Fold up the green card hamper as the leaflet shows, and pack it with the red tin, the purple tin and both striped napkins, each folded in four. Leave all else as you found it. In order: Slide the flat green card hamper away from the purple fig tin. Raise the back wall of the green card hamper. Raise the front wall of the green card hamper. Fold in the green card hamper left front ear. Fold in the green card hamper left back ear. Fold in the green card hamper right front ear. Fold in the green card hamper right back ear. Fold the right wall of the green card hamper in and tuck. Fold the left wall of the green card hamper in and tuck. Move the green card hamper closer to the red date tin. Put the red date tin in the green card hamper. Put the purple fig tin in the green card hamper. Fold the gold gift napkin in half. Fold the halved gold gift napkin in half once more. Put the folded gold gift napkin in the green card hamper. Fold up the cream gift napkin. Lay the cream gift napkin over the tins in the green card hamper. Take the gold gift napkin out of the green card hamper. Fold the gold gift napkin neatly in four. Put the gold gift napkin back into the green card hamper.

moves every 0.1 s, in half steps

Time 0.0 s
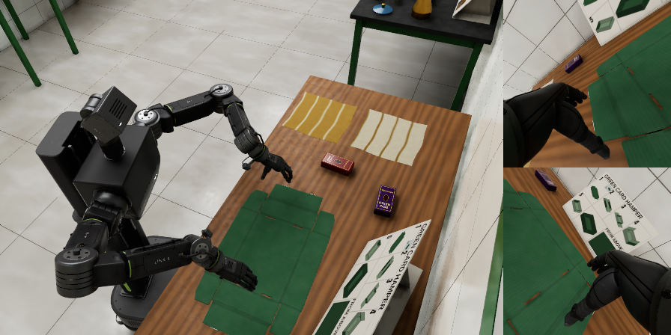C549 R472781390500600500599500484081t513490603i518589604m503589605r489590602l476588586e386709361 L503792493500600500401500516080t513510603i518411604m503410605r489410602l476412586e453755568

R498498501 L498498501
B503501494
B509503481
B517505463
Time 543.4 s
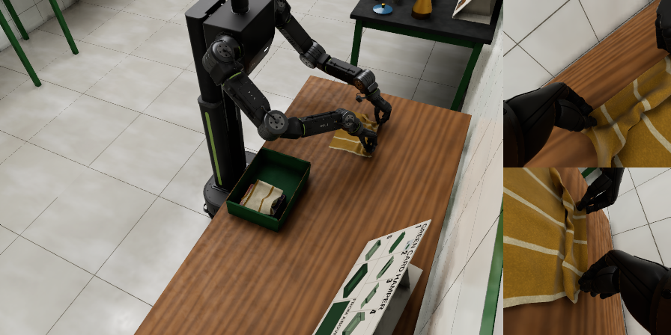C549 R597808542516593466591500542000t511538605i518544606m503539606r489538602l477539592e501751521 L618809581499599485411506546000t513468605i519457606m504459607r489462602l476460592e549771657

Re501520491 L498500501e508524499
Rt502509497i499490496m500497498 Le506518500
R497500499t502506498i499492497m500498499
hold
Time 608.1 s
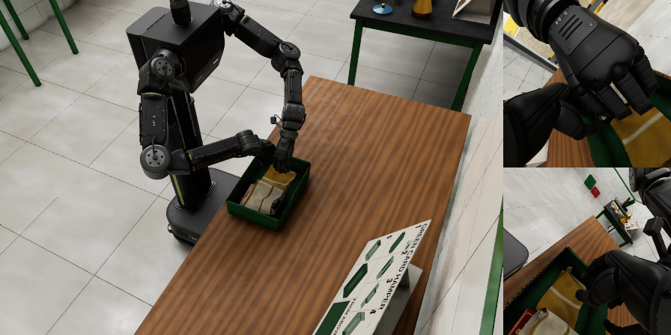C549 R492779509509600497546498589020t513524604i518556605m504556605r489555602l477557592e410730465 L509779498506600495546502589020t513477604i518444605m503445605r490444602l477443592e516729594

hold
hold
hold
hold
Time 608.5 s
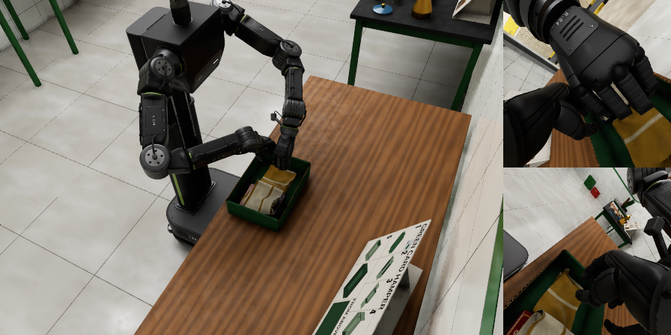C549 R492777509509600498545498589020t513524604i518556605m504556605r489555602l477557592e410730465 L509776499506600495546502589020t513477604i518444605m503445605r490444602l477443592e517728594

R497492499502504499500t500496500i500504500m500503500r500504500l500504500 L506494515498498501500t500503500i500496500m500496500r500496500l500496500
R494484496504506499500t500490500i500509500m500509500r500510500l500510500 L513488529499496503500t500509500i500491500m500490500r500490500l500490500
R492476490506510498500t500485500i500514500m500514500r500515500l500515500 L523482549497492503500t500514500i500486500m500486500r500486500l500487500
R491472487507512497500t500483500i500516500m500517500r501517500l500516499 L531476563495490504500t500517500i500484500m500483500r500484500l500484499
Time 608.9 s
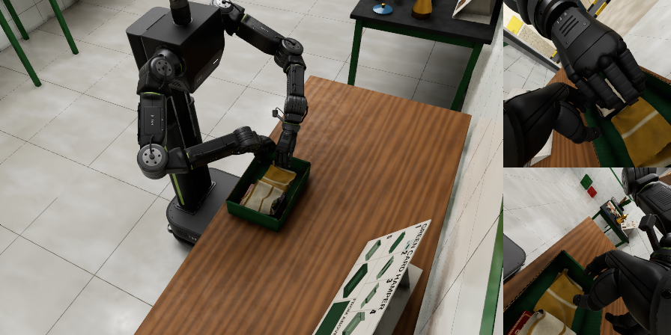C549 R491775508509600499549496587042t513512604i518567605m504567605r489568602l477570592e409729464 L511775503505600494543503590042t513487604i518433605m503433605r490433602l477431592e519728598

R489472483510516498500t500482500i500517500m500517500r501516500l500515497 L538474577493488505500t500518500i500483500m500483500r500483500l500485497
R490476480510520498500t500482499i500516500m500517500r500516500l500513495 L542472587492484507500t500518499i500484500m500482500r500485500l500486495e533494597
R489478476512524498500t500485499i500511500m500514501r500514500l500509496 L545474594492480507500t500515499i500489500m500486500r500488500l500491496
R490480474512526498500i500508499m500509500l500506496 L544478599492478507500i500493500r500493500l500493496
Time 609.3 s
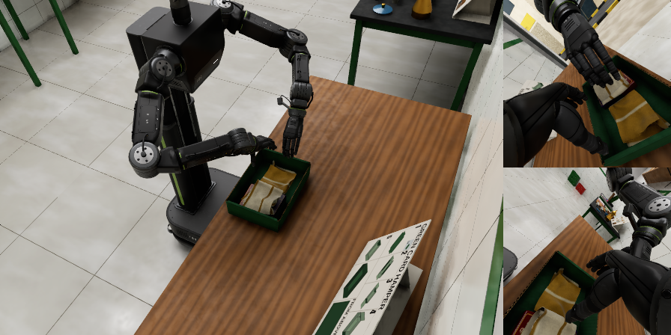C549 R490771504511599504558490581081t513491604i518586605m503588606r489588602l477585587e404726463 L518771516503599490535508593080t513509604i518414605m503412605r490414602l477415587e524727613

R490482474512526498500 L543482601492476507500i500496499r500495500
R492484473511526496500 L543486601490474508500r500497500
R491488476511524496500 L543488601490472508500
R493488477509522496500 L542488599490472508500
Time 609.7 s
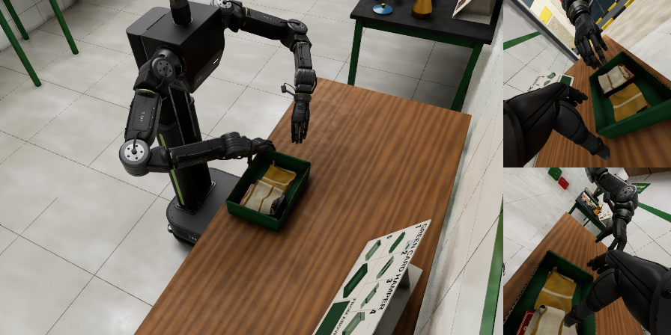C549 R489768500514599509568484571081t513489603i518589604m503590605r490590602l477585587e397722462 L525768531500599485520515597080t513511603i518414605m503411605r489410602l477414586e526728632

R492490479510520498500 L540490592492474507500
R493492481508520499500 L537490584491478505500
R494492485507518497500 L531492574493480505500
R495494487506516498500 L526492563495484504500
